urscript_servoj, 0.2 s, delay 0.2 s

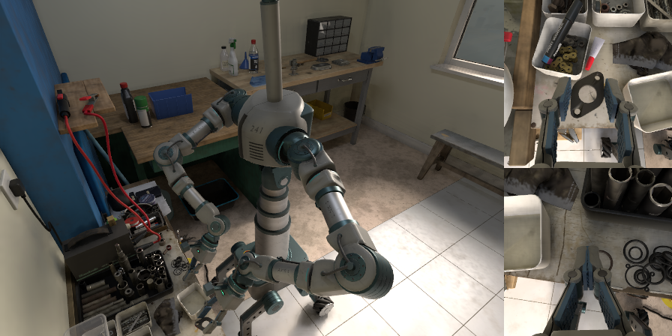R joints 77 -5 -123 96 -158 77 -64, 425 120 21, 66 14 -74, 21 -98 0, 0. L joints 74 76 -115 130 -3 -53 98, 432 329 85, 72 0 -69, 1 -100 0, 39. Torso joints 279. Base. Camera 512 778 924, -38 -73 -57, -88 47 -1
servoj([1.3498, -0.0858, -2.1524, 1.6744, -2.7495, 1.3366, -1.1143]) # right
rq_move(255) # right
servoj([1.2866, 1.3202, -2.0016, 2.2618, -0.0476, -0.9278, 1.7085]) # left
rq_move(152) # left
set_torso([0.279])
set_base([0.000, 0.000, 0.0000])

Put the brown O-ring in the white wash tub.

servoj([1.3794, -0.0784, -2.1321, 1.7131, -2.7249, 1.3583, -1.1216]) # right
rq_move(176) # left
